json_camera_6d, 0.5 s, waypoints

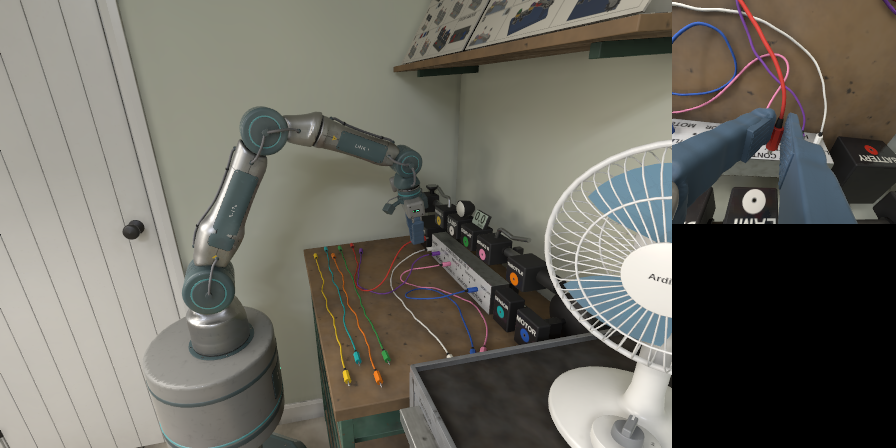R 240 43 1086, 23 85 47, -8 -47 88, 11. Base. Camera 568, -7 -93 -35
{"arm": {"position": [0.240, 0.043, 1.086], "rotation": [-0.970, 0.241, 0.043, -0.078, -0.468, 0.880], "gripper": 0.011}, "base": [0.000, 0.000, 0.000]}

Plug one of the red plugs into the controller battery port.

{"arm": {"position": [0.294, 0.107, 1.146], "rotation": [-0.955, 0.293, -0.048, -0.182, -0.451, 0.874], "gripper": 0.008}, "base": [0.001, 0.000, 0.000]}
